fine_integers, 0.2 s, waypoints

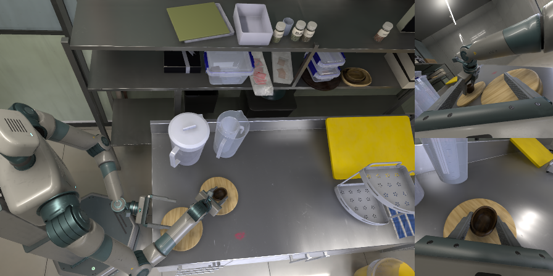R 710 -345 39, 76 16 -63, 21 -98 0, 64. L 428 -312 106, 74 -68 3, -60 -68 -42, 118. Camera 249 -605 1523, 35 34 -87, 82 -56 11
71041,-34483,3874,-27473,-2913,-13041,6407,42772,-31195,10606,17038,-11361,20838,11848

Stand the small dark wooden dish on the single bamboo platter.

71049,-34356,3619,-27461,-2908,-13044,5452,42787,-31200,10632,17037,-11361,20841,11832
